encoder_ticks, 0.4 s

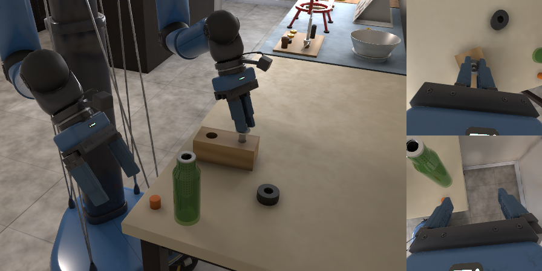R joints 4 6 110 16 -82 142, 578 -189 985, 55 23 -80, 55 -82 14, 94. L joints -12 5 113 -8 -95 -163, 527 154 967, 39 5 -92, 13 -99 0, 17. Torso joints 753. Base. Camera 1102 -377 1427, -69 49 -54, 57 82 2
2093,2112,3299,2228,1116,3664,94,1917,2105,3328,1962,962,191,17,753,0,0,2048

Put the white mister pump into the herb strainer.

2093,2113,3298,2229,1116,3664,94,1913,2141,3390,1960,870,179,0,753,0,0,2048
